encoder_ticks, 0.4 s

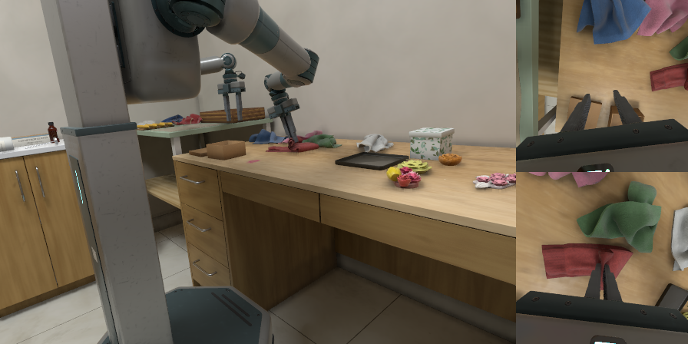R joints 71 -10 -84 58 57 -100 49, 651 103 776, 10 -26 -96, 30 -91 28, 7. L joints 71 62 -71 105 82 -95 61, 566 409 881, 0 0 -100, 33 -94 0, 54. Torso joints 667. Base. Camera -282 -832 962, 60 77 -23, 77 -63 -9
2855,1930,1097,2708,2700,913,2602,7,2860,2757,1242,3247,2983,973,2740,54,667,0,0,2048

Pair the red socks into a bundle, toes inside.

2853,1906,1079,2674,2690,918,2573,6,2858,2763,1245,3244,2985,973,2756,54,667,0,0,2048
